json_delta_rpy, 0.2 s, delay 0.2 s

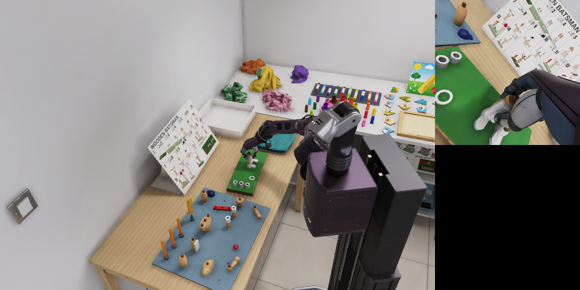R 216 -638 92, 2 -1 -100, 97 -24 2, 22, tips 13 22 104, 20 57 105, 6 57 105, -9 36 47, -18 35 43. Base. Camera 392 758 1335, -1 -77 -63, -99 8 -8

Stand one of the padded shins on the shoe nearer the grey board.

{"arm": {"position": {"x": 0.2, "y": 0.5, "z": -3.9}, "grip": 0.09, "thumb": {"thumb_x": -0.9, "thumb_y": -4.0, "thumb_z": 1.0}, "index": {"index_x": 0.0, "index_y": 2.3, "index_z": 0.0}, "middle": {"middle_x": -0.4, "middle_y": 1.2, "middle_z": 0.5}}}
